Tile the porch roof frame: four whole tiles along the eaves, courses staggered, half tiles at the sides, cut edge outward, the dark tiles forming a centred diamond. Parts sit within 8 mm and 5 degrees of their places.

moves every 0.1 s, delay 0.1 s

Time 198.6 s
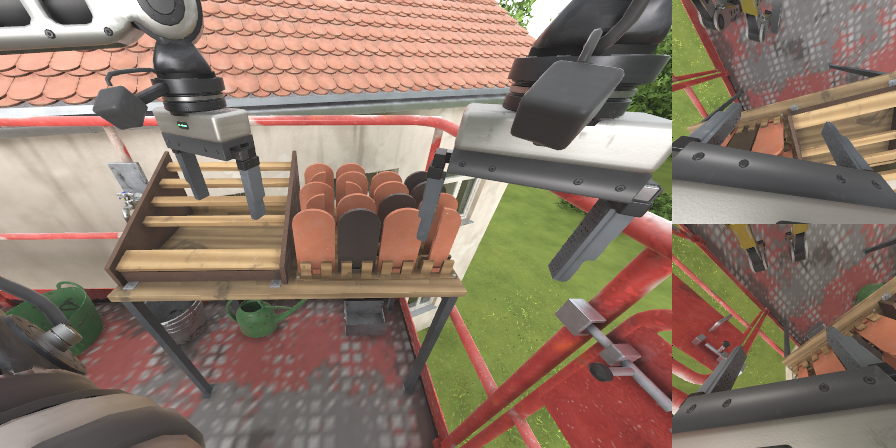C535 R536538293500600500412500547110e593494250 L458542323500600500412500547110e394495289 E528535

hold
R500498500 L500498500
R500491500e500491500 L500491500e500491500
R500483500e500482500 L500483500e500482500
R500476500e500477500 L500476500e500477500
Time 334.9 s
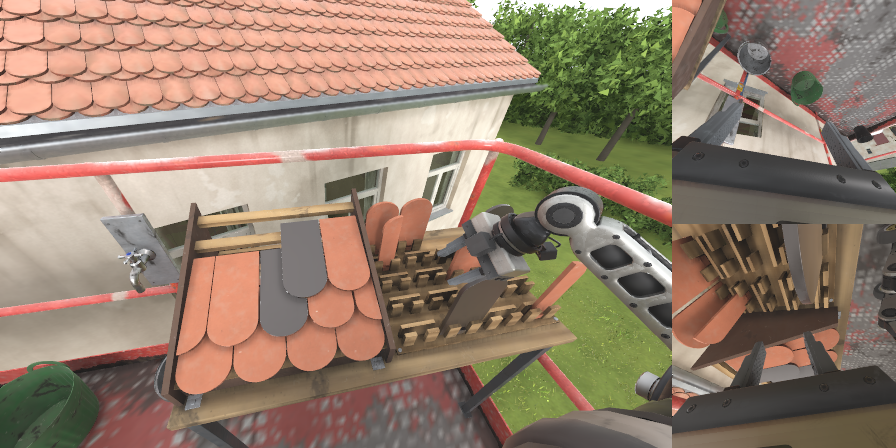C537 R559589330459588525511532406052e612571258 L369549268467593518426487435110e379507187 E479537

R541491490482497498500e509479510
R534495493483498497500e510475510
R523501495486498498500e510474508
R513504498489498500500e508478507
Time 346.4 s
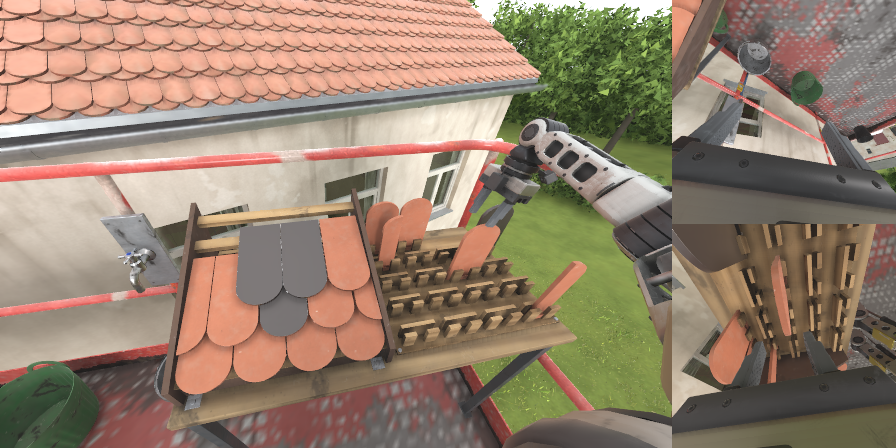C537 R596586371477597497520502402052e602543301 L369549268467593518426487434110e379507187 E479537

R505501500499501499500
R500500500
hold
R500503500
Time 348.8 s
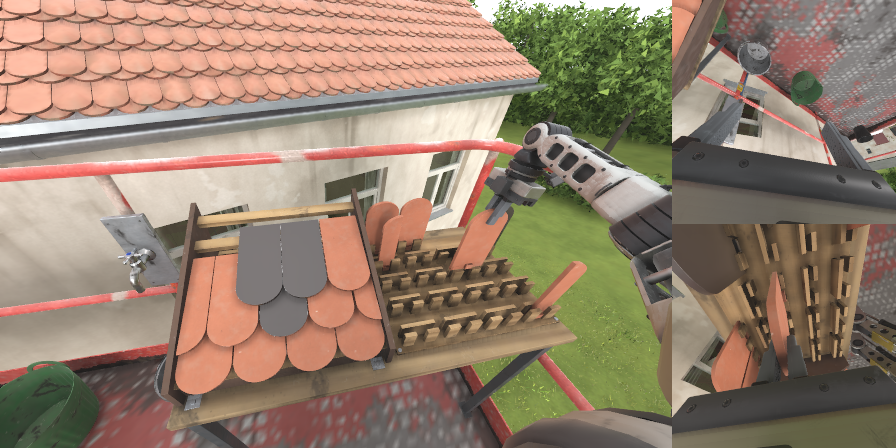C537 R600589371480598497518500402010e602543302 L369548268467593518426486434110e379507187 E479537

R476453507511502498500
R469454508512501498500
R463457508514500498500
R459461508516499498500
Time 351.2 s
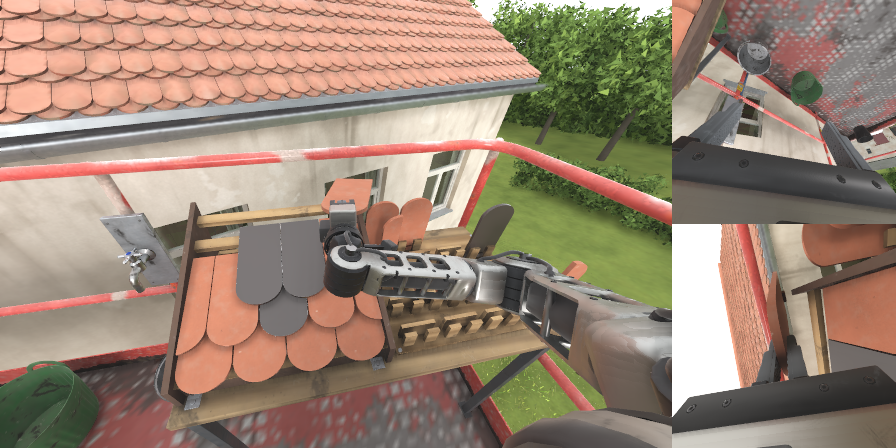C537 R500571360502509600503599491010e573573307 L369548268467593518426486434110e379506187 E479537

R482520482510510501500
R488516487507508500500e473520485
R494508493504504500500
hold
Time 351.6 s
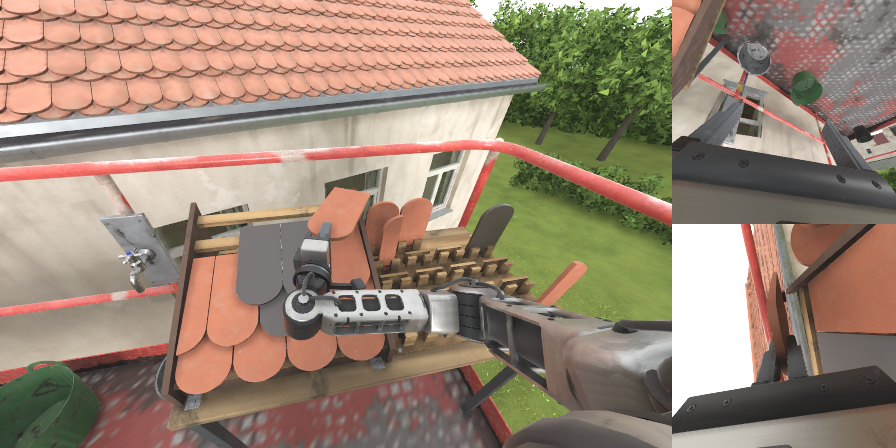C537 R493581353516498599501600502010e557584302 L369549268467593518426486434110e379507187 E479537

R501498500
hold
B500500501
B499500507
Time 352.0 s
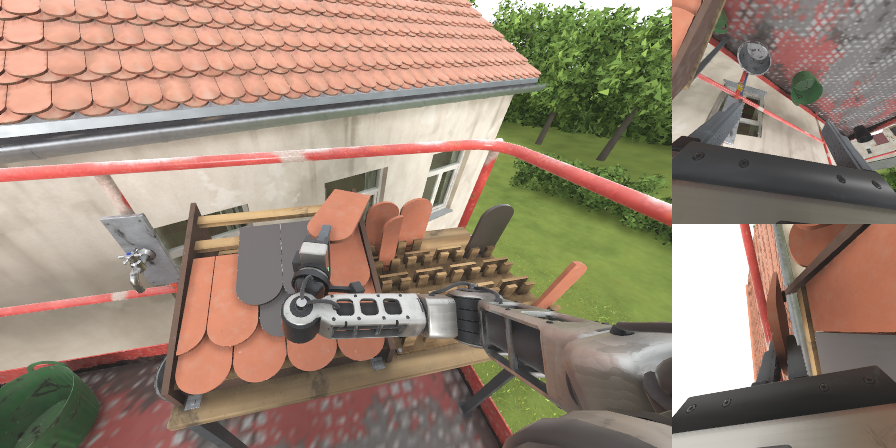C537 R493581353516498599501600502010e556586301 L369549268467593518426486435110e379507187 E479537

B499500520
R499498499 B499500535
R498498499 L499500498 B499500548
R498498500502500499500 B499500559
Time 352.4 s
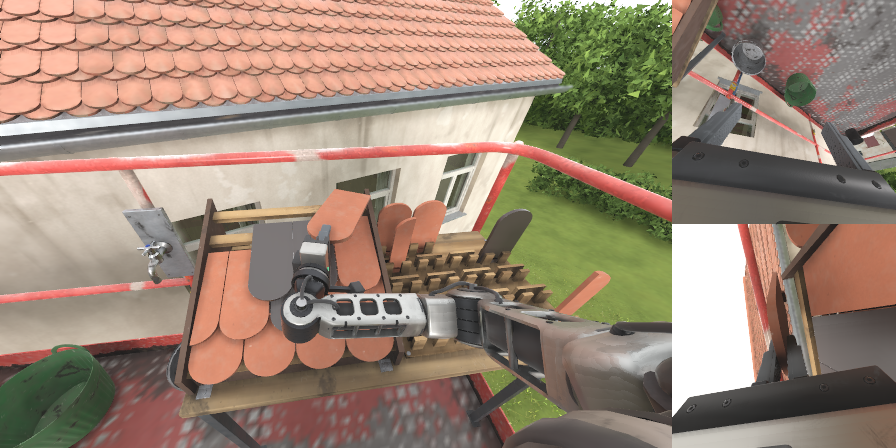C537 R493581353516498599501600502010e558586300 L369549268467593518426486434110e378507189 E479537

R499498500503500499500 B499500567
L500500499 B499500572
B498500574
R500498499 L500500499 B498500574
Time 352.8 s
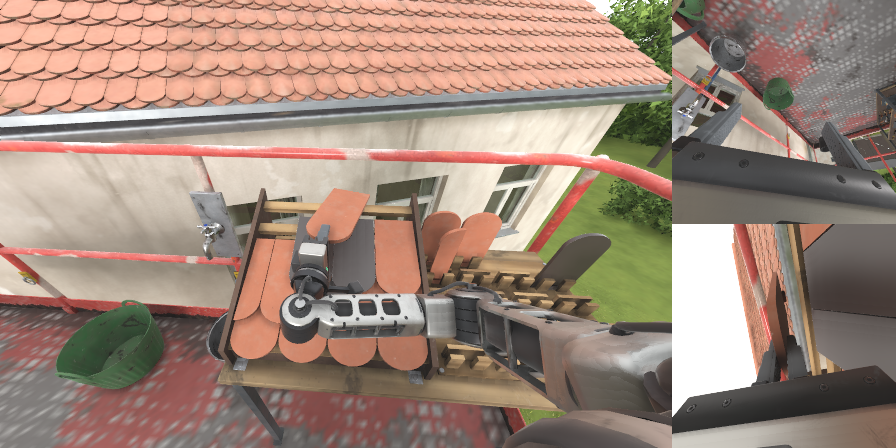C537 R492581353516497599501600503010e558586300 L369549268467593518426487434110e378507190 E479537

B498500570
R500498499502500499500 B499500563
R501499500 B499500554
B499500542
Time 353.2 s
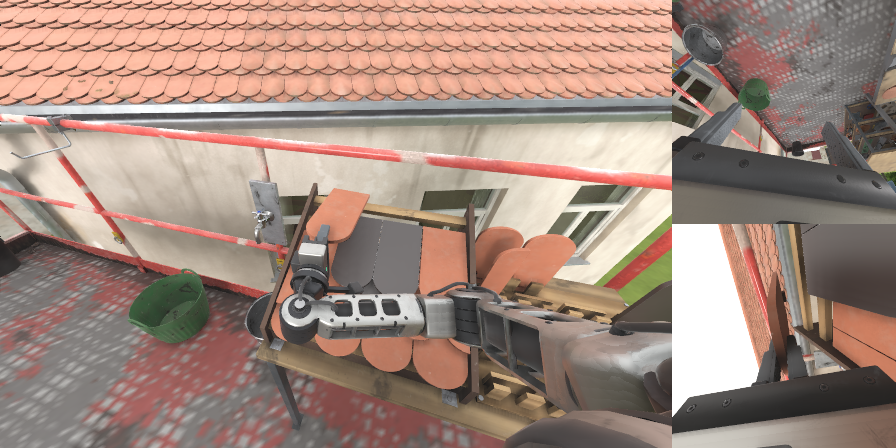C537 R492581353516497599501600503010e557586300 L369549268467593519426487435110e378508189 E479537

B499500528
L501500501 B500500514
R502499500
hold
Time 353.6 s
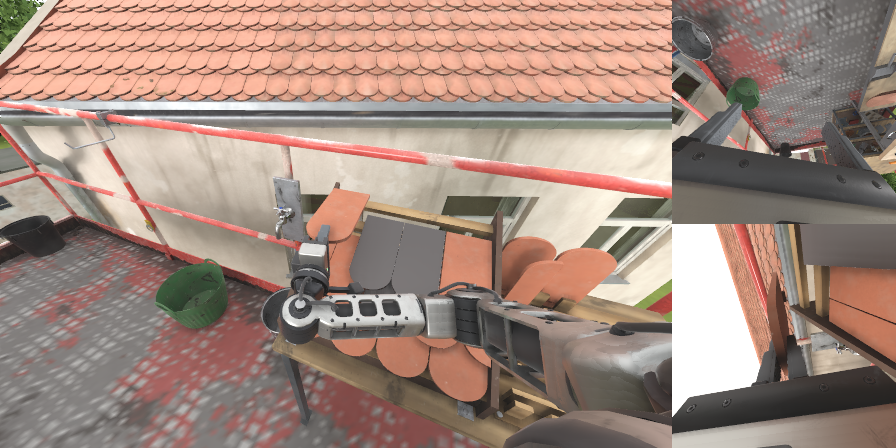C537 R493581353516497599501600503010e556586301 L369549268467593518426487435110e379507187 E479537

R501498500 L500499500
hold
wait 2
R500499500 E496500
E476500
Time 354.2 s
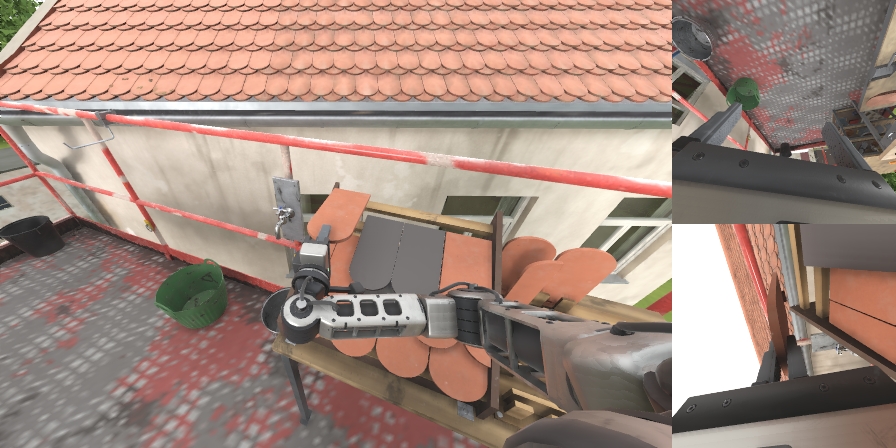C537 R493581353516497599501600503010e556586301 L369549268467593518426487434110e379507187 E479537

E445500
E414500
E396500
E398500
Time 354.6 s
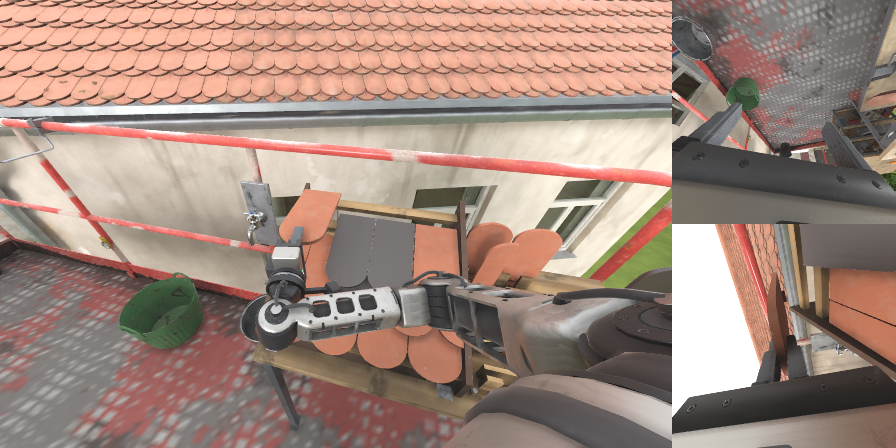C537 R471581350498497600501600503010e542586310 L364549244464593512439487422110e388507166 E469537

E422500
hold
hold
hold
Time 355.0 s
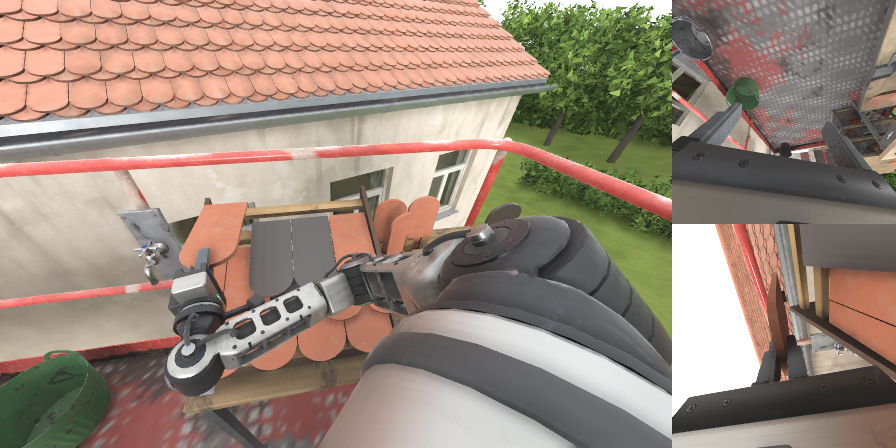C537 R429581332462497593500600503010e510586321 L367549195462593499471486405110e418507131 E448537

hold
hold
hold
hold
R498515501e505510491
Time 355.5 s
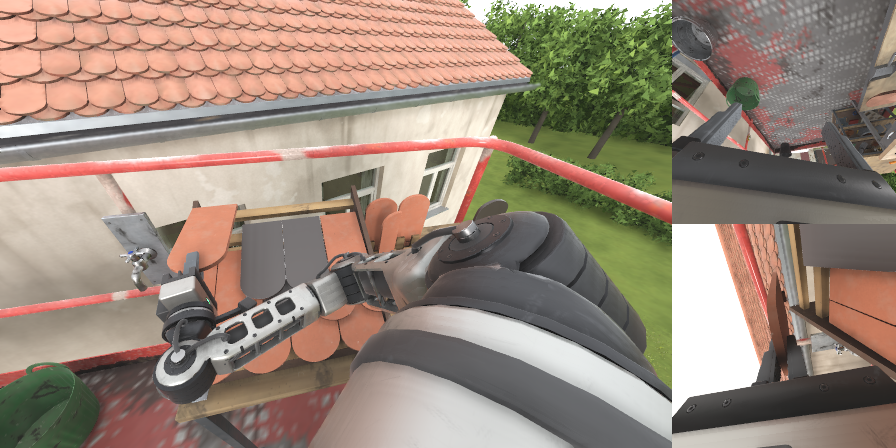C537 R426581331460497592500600503010e508586321 L368549192462593498473487405110e420507129 E447537

R496531503e507515485
R496535503
R496526502
R497520501
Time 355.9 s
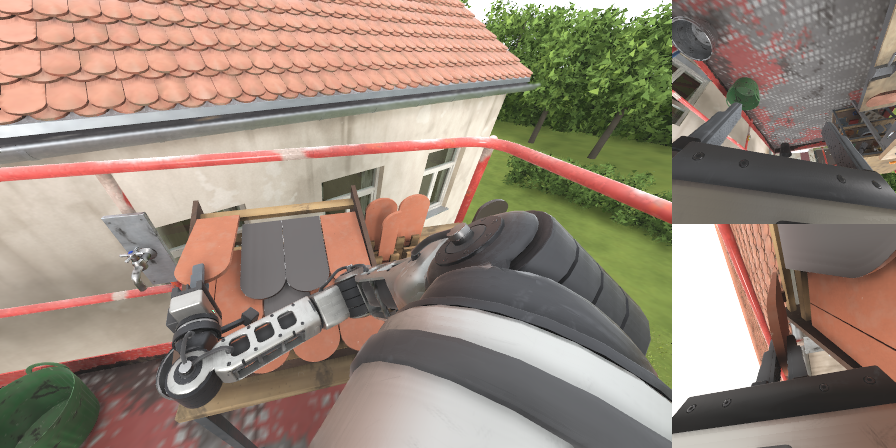C537 R425592332460496592499600504010e510590317 L368548192462593498473487405110e420507129 E447537

R499515502
R500511501
R501508499500500500540
R501504498500500500540
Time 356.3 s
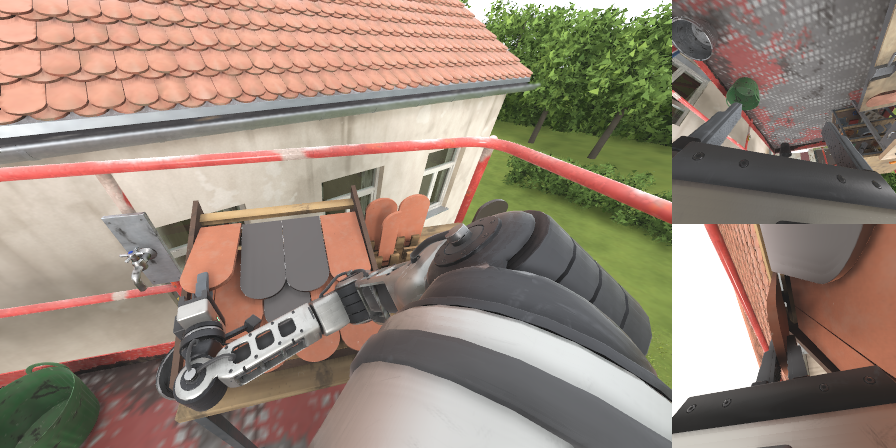C537 R424599333460497592499600503011e510591315 L368548192462593498473486405110e420507129 E447537

R501501498500500500528
R500500499
hold
hold
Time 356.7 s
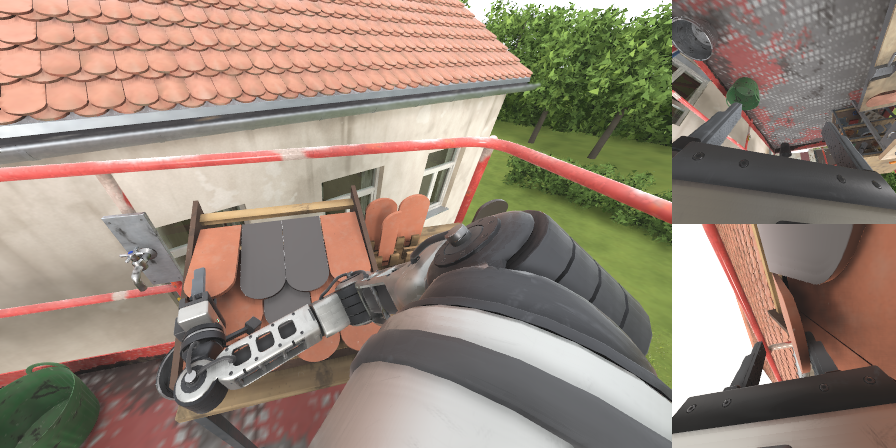C537 R424600332460497592499600503053e510592314 L368548192462593498473487405110e420507129 E447537

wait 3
R500507501493500498500
R500514500486501497500
R502516492482501496500
R503515483481500496500
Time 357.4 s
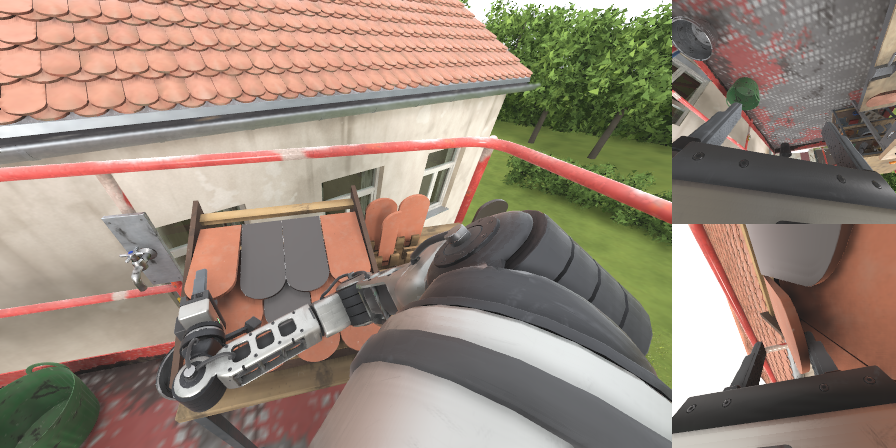C537 R424602333461507592502600493053e510592314 L368548192462593498473487405110e420507129 E447537

R505514477481500496500
R506511476482500496500
R510501487486503495500e498501496
R516490504490507493500
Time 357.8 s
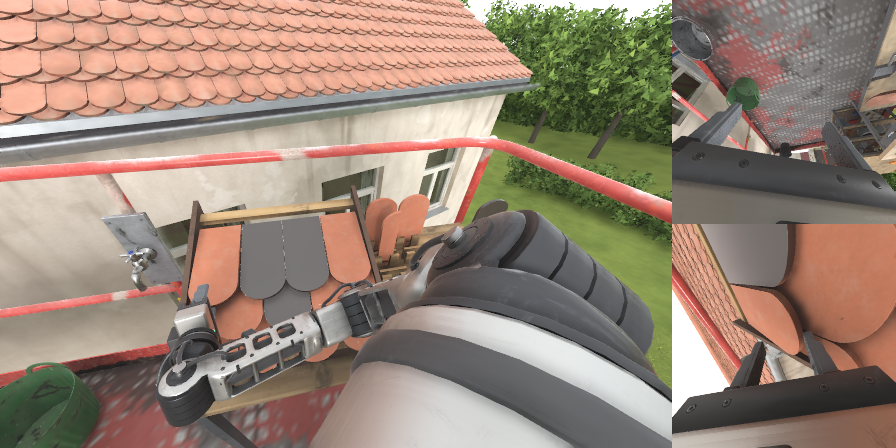C537 R426608324462534586507594466052e511595310 L368548192462593498473487405110e420507129 E447537

R525481520492511492500
R532476529491512493500e508501503
R536474532491511494500e512507495
R537475532492510494500e512509489
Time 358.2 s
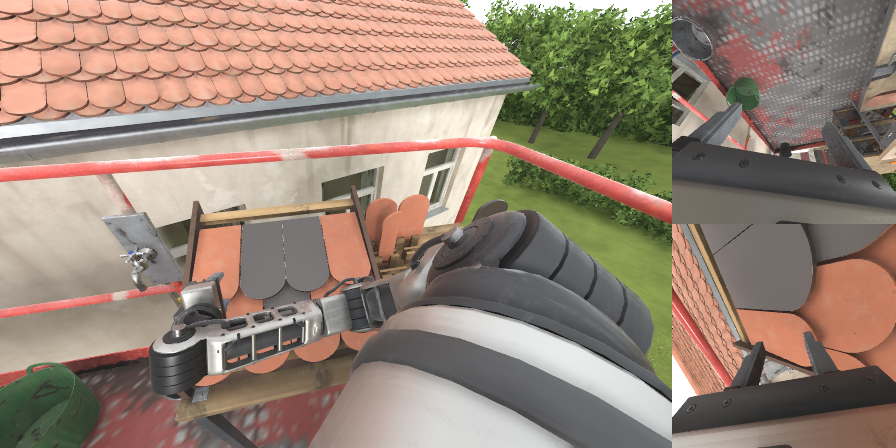C537 R436601330478549584511587452052e512594311 L368549192462593498473487405110e420507129 E447537

R537477531492509495500e508508487
R536478529492508496500e503508486
R537478528491507496500e497507485
R538476529491506496500e486507477
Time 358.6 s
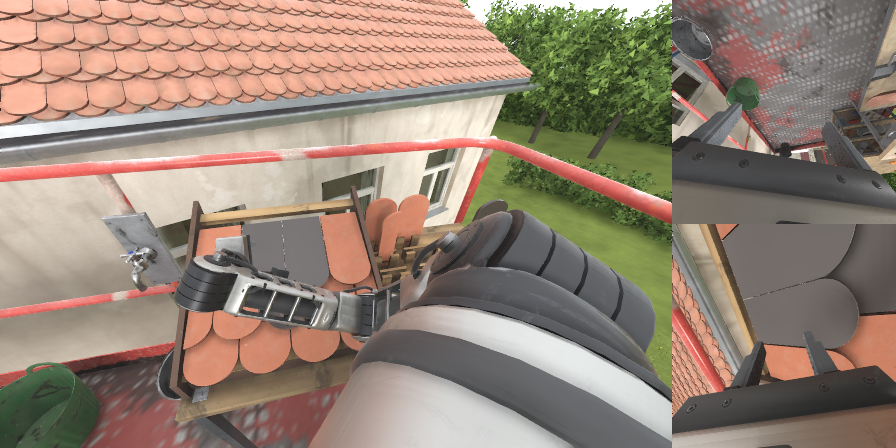C537 R452591343492561579510579440052e516598306 L368549192462593498473487405110e420507129 E447537

R539476529490505496500e472505470
R541478528489504496500e459498470
R542479527488503496500e449487477
R543479526488503495500e443476488
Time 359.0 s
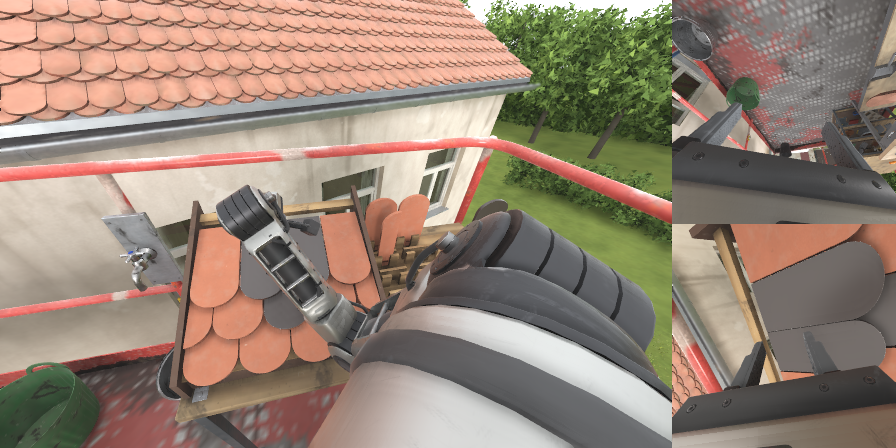C537 R469581356500573568509568427052e505599296 L368549192462593498473487405110e420507129 E447537

R544481525488502494500e444466501
R545482524487500493500e450459514
R547484523486499493500e461455526
R548486522485498492500e475455534
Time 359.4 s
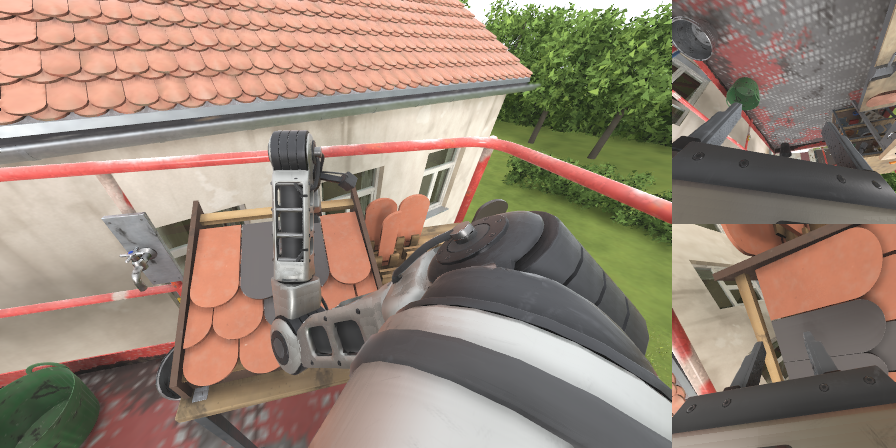C537 R488573366507585553512552415052e482586296 L368549192462593498473487405110e420507129 E447537

R550489521485498490500e488460538
R552492521486498489500e496465537
R553497521487498487500e501470532
R553503520488498485500e504476526
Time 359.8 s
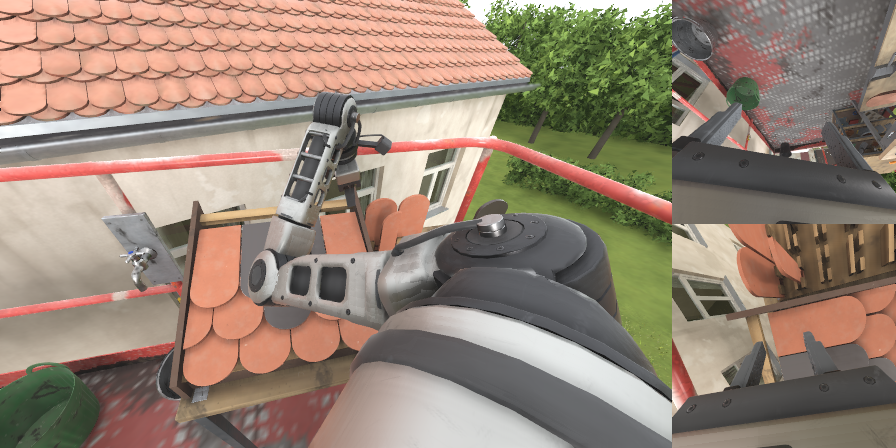C537 R509569375517593533520530407052e476569311 L368549192462593498473487405110e420507129 E447537

R552511518490500483500e505484519
R550518517492501482500e506492513
R543524516494502482500e511507507
R536527514497504483500
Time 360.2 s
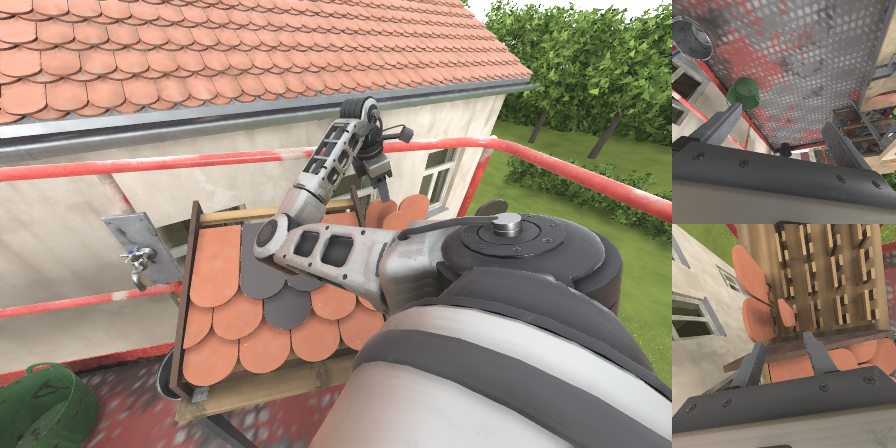C537 R531574382537591518525509404052e478561320 L368548192462593498473487405110e420507129 E447537

R525527510499504486500
R516523507500504490500
R507513503500502494500
R502504501
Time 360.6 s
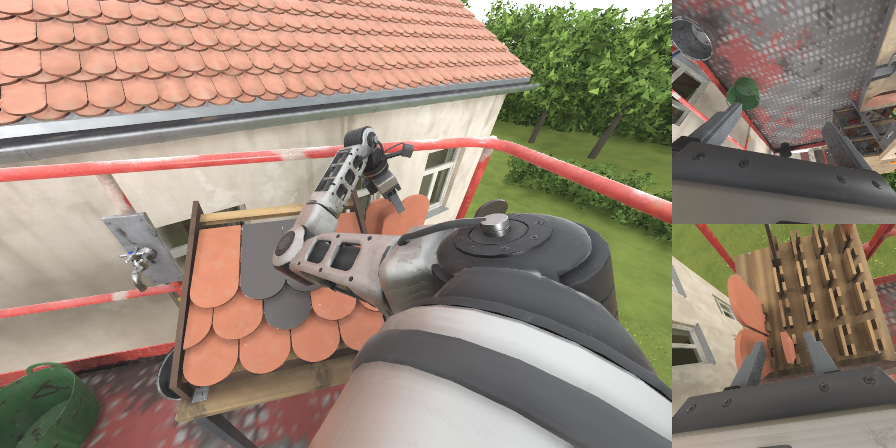C537 R542585386554584512521501402052e484570320 L368549192462593498473487405110e420507129 E447537

hold
hold
hold
hold
R500518500
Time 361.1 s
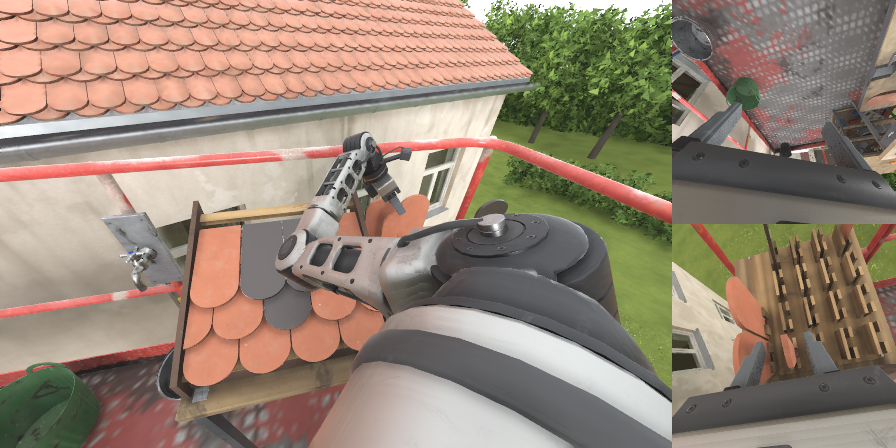C537 R543587387557582512520500402052e485571320 L368549192462593498473487405110e420507129 E447537

R500535500500501501500
R500537500
R500527501
R499514500
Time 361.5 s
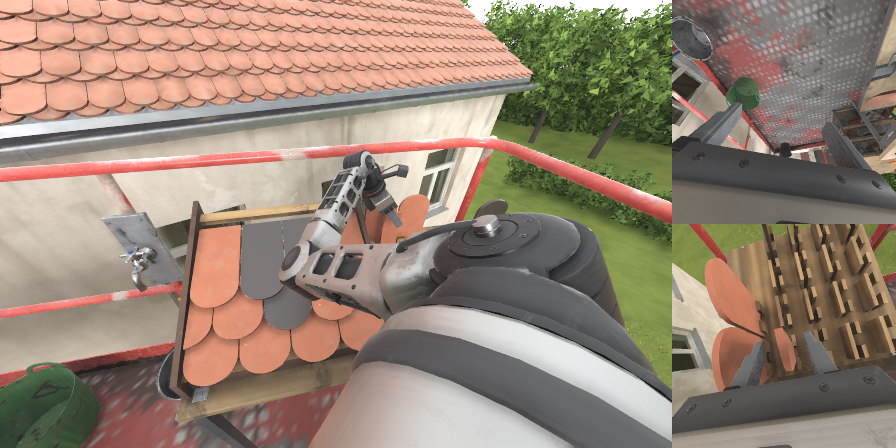C537 R543599387556582511519500402052e486575317 L368549192462593498473487405110e420507129 E447537

hold
R500500500
R501500500500500500460
R501500500500500500460
R500499500500500500460
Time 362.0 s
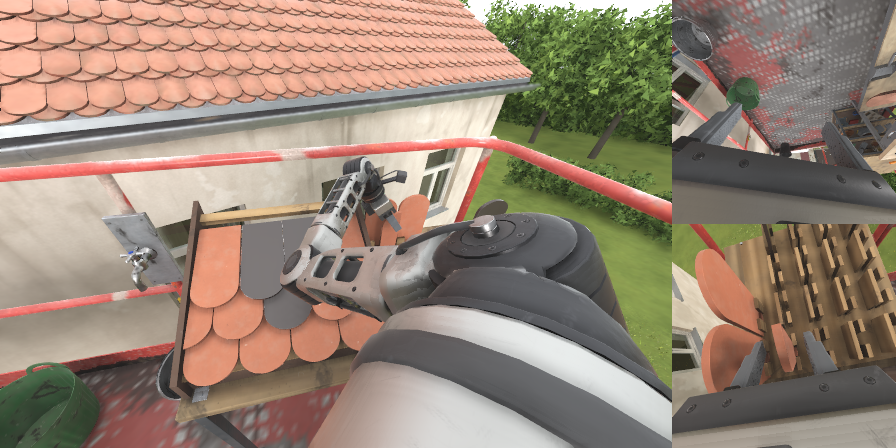C537 R543602387556582511519500402052e487576316 L368549192462593498473487405110e420507129 E447537

R500499500500500500477
hold
R500500500
R500498500
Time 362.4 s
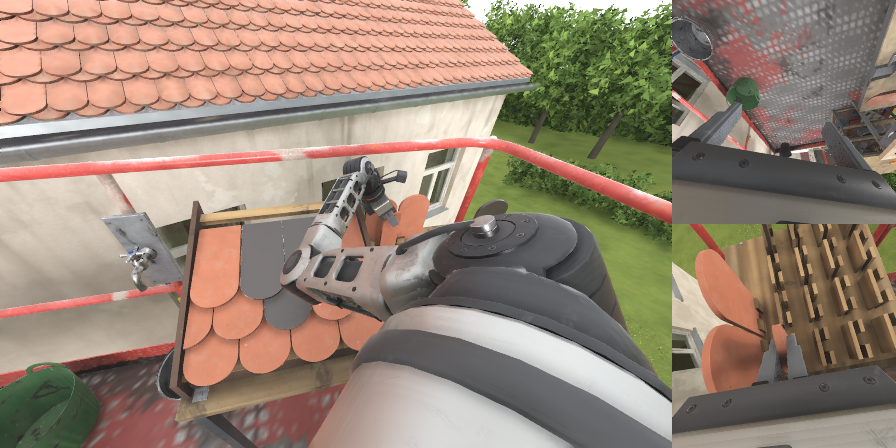C537 R543601387556582511519500402010e487576316 L368549192462593498473487405110e420507129 E447537

R500489500
R500478500
R500468500
R500461500
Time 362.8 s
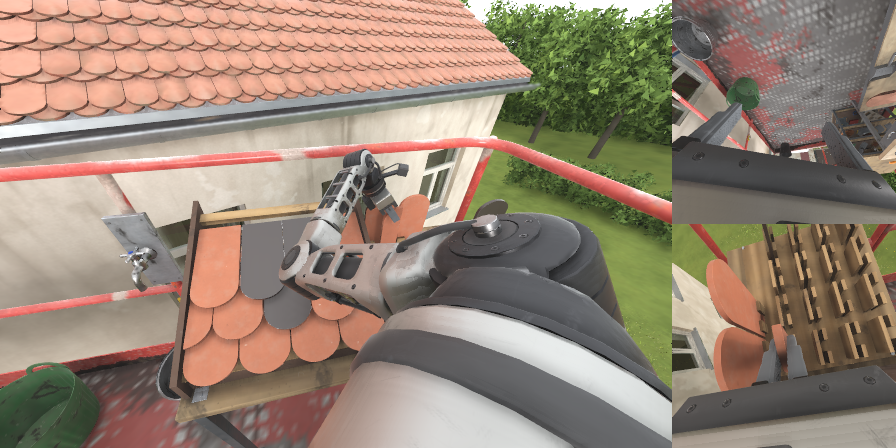C537 R543597387556582511519500402010e486575317 L368549192462593498473487405110e420507129 E447537

R500455497503501500500
R500451493505501501500e490480507
R501449488506502501500
R500448483507503500500
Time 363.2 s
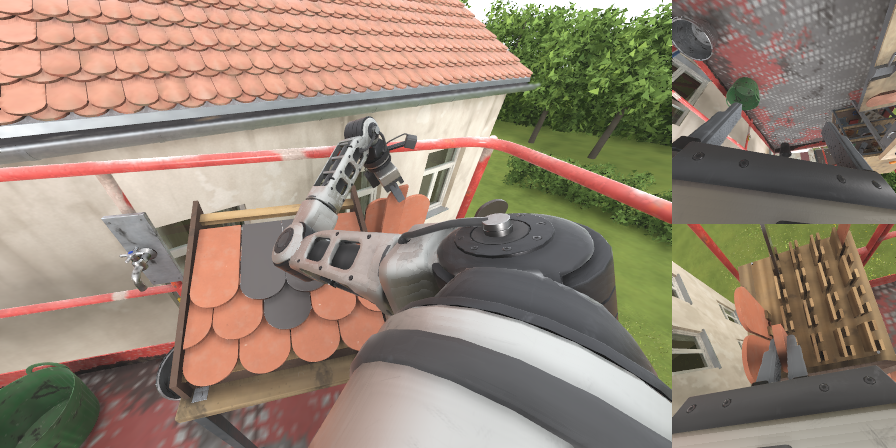C537 R543576385555582514518505402010e483567321 L368548192462593498473486405110e420507129 E447537

R499449479508504500500
R498449476509505500500
R497451473510506499500e483477494
R495453471511506499500e478472489
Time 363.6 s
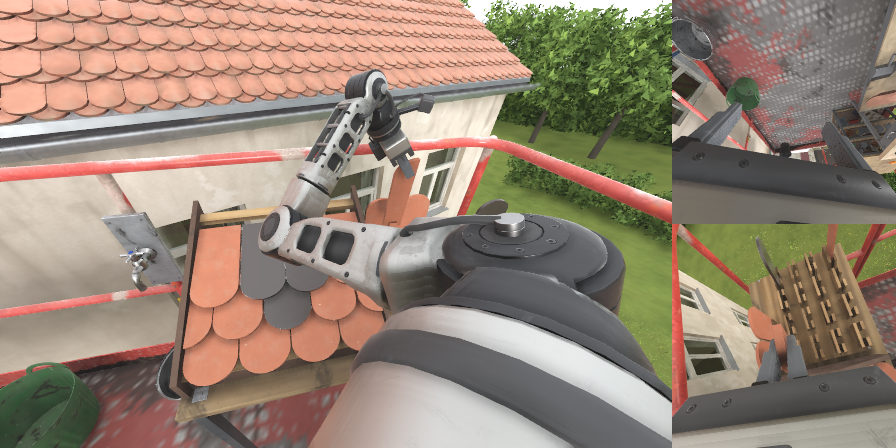C537 R543556377556580520513515402010e479559322 L368548192462593498473486405110e420507129 E447537

R492454470512507499500
R490455468513508499500e481479485
R488459468515509498500e479482478
R485463468516510498500
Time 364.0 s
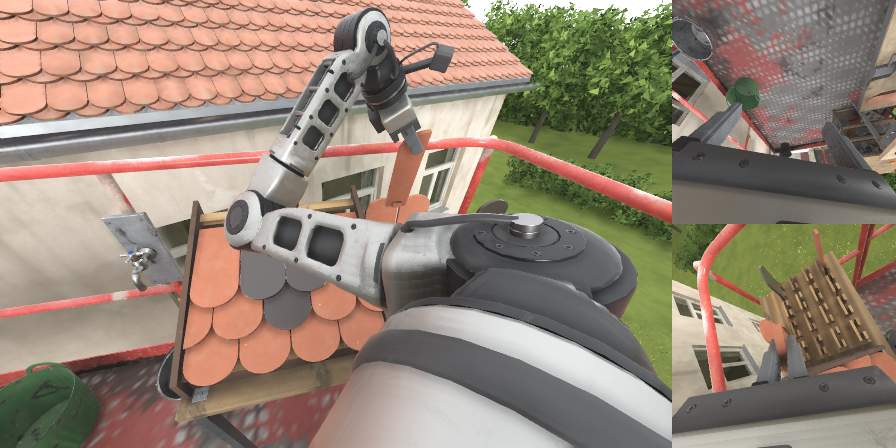C537 R539535362560575529502535406010e470549317 L368548192462593498473486405110e420507129 E447537

R483470470517509497500e490505481
R482477474518508497500e495516484
R480486478518508496500
R479493481518507496500
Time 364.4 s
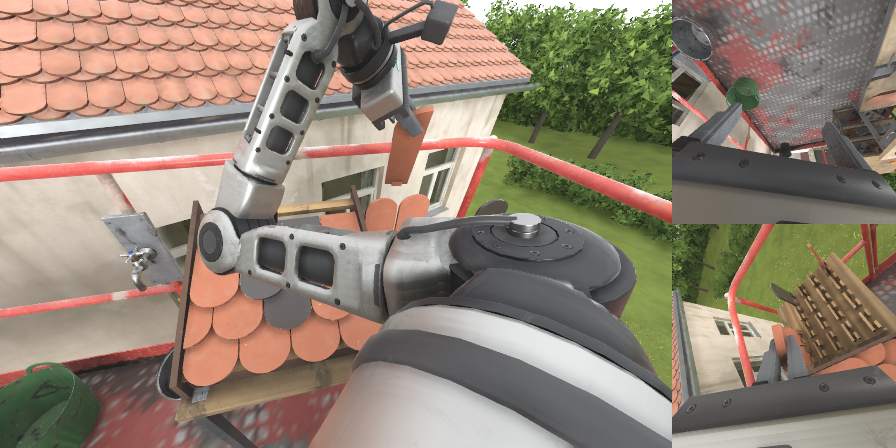C537 R532523350567563539492558419010e465549308 L368548192462593498473486405110e420507129 E447537

R479500486518505496500e505537481
R479507490518504496500e516545489
R480515495519502496500e523551487
R481522499519500496500e527553480
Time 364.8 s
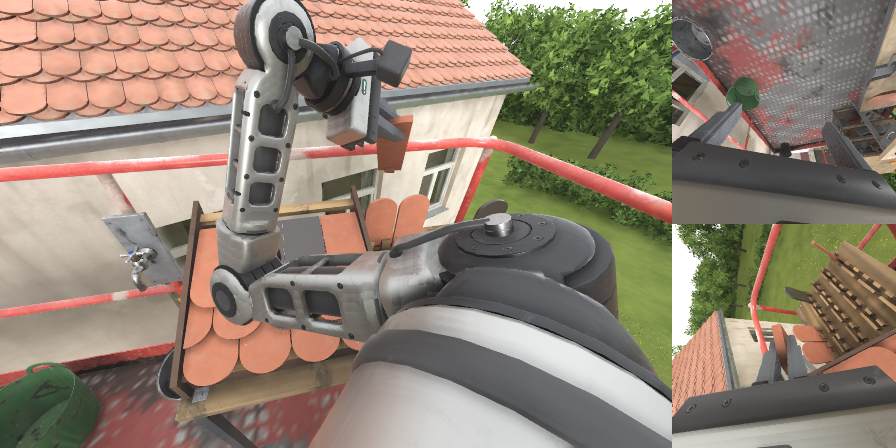C537 R523524344573547549491578438010e467564301 L368549192462593498473486405110e420507129 E447537

R482528503518498496500
R483533508518496497500
R486538513518494498500
R489542516518492499500e561545475
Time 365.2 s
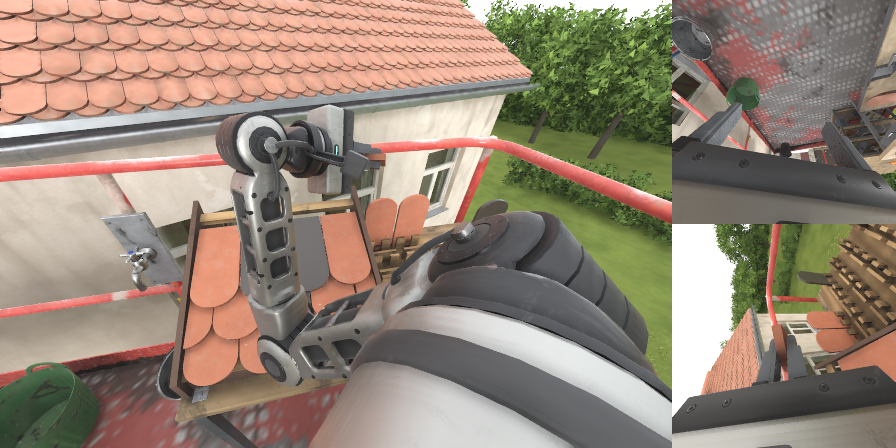C537 R515537346573528563498592461010e482587290 L368548192462593498473487405110e420507129 E447537

R492545518517490500500e575540486
R494547521515488501500e578530488
R497549523513487502500e573519484
R498548523513487502500
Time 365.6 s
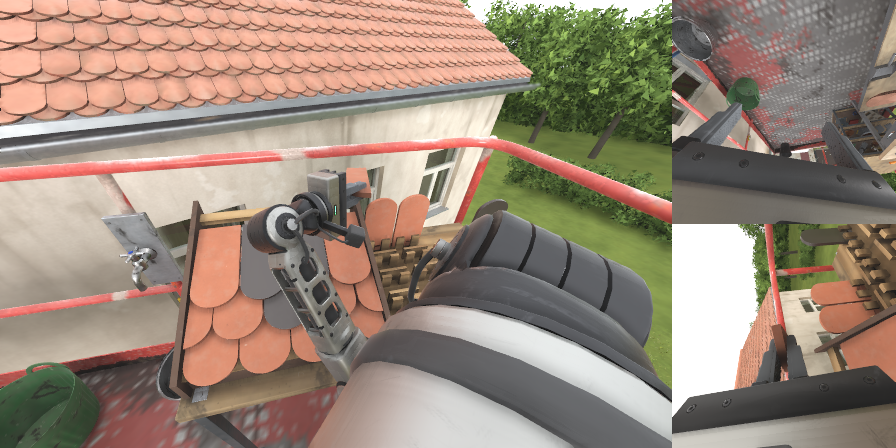C537 R512557354561511578503599484010e511604282 L368549192462593498473487405110e420507129 E447537

R501545522511487503500
R503542521509487503500
R504535516506490503500
R503526510504493503500
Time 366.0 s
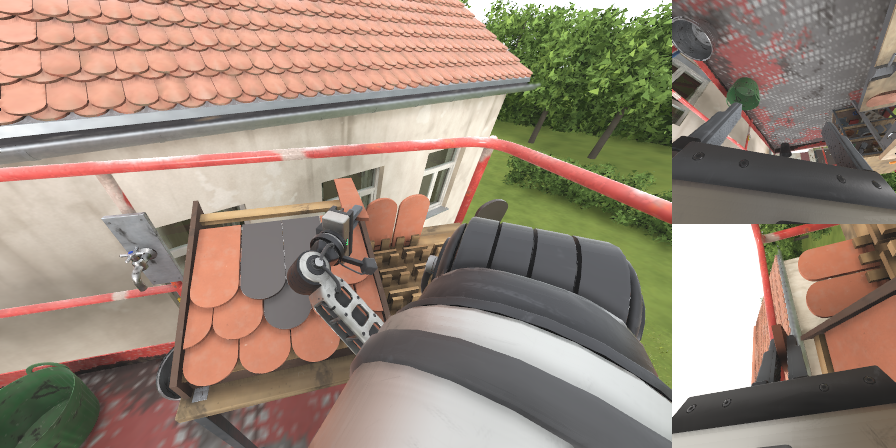C537 R512576364544501590501600499010e538606275 L368549192462593498473487405110e420507129 E447537

R502513505503496502500
R501504501
hold
hold
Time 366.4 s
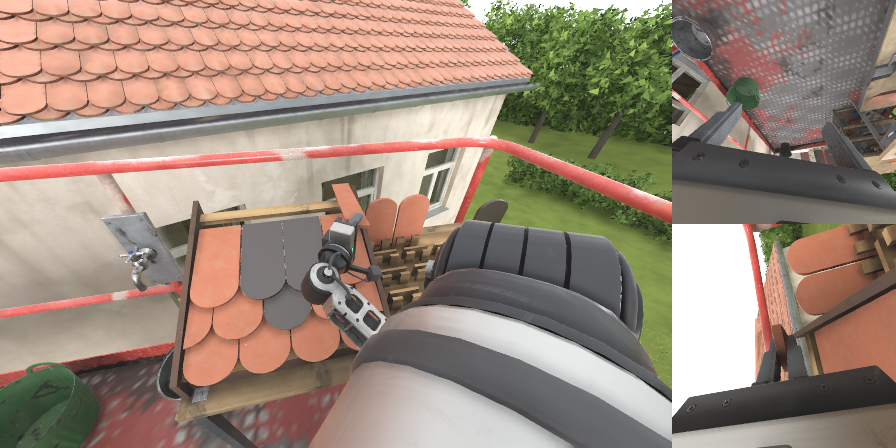C537 R513581366540499592499600501010e545604273 L368549192462593498473487405110e420507129 E447537

hold
hold
R499498500
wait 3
R503507503
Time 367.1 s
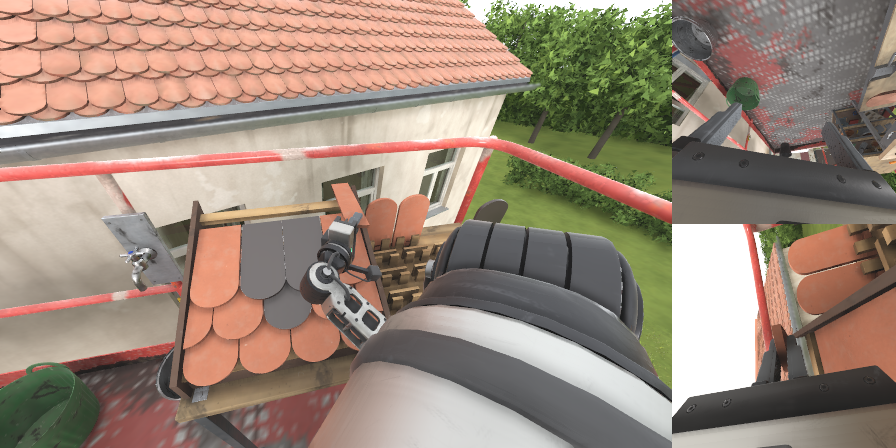C537 R513581366540499592499600501010e545605273 L368549192462593498473487405110e420507129 E447537

R505515507501500499500
R504517507
R502515504
R502511500
